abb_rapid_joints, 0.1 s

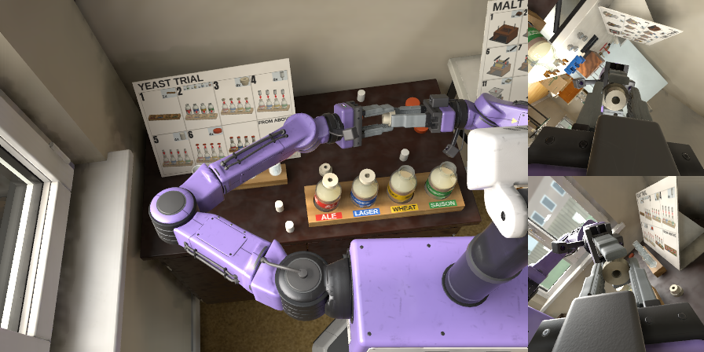R joints 89 45 72 102 33 -43 -75, 491 28 275, 0 100 1, 82 0 -57, 37. L joints 84 65 84 119 -13 -22 46, 491 47 274, 28 -94 -20, 57 0 82, 36. Torso joints 746. Base. Camera -134 226 1193, 46 10 -88, 1 -99 -11
T_ROB_R: MoveAbsJ [89.4,45.3,72.4,102.0,32.8,-42.6,-75.0], vmax, fine, tool0;
T_ROB_R: g_MoveTo 36.6;
T_ROB_L: MoveAbsJ [83.9,64.9,84.3,119.0,-12.7,-21.5,45.5], vmax, fine, tool0;
T_ROB_L: g_MoveTo 35.8;
Set_torso [745.7];
Set_base [0.0,0.0,0.0];

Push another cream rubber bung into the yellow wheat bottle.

T_ROB_R: g_MoveTo 0.0;
T_ROB_L: MoveAbsJ [83.8,64.9,84.3,119.0,-12.6,-21.6,45.5], vmax, fine, tool0;
T_ROB_L: g_MoveTo 57.8;
